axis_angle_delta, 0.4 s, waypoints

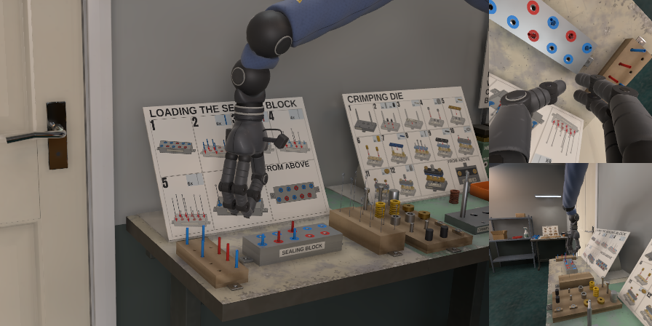R 829 -9 100, -2 6 -100, 2 100 6, 13, tips 0 -19 176, 15 17 178, -15 16 178. Base. Camera 166 1181 559, 47 -84 -26, -87 -50 3

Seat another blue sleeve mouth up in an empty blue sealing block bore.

position: 7.7 7.7 -0.8; rotation: 0.99 -0.14 0.02 0.7; gripper: 1.3; thumb: 0.0 -0.1 0.0; index: 0.0 0.1 0.0; middle: 0.0 0.0 0.0
base: 0.0 0.0 0.0
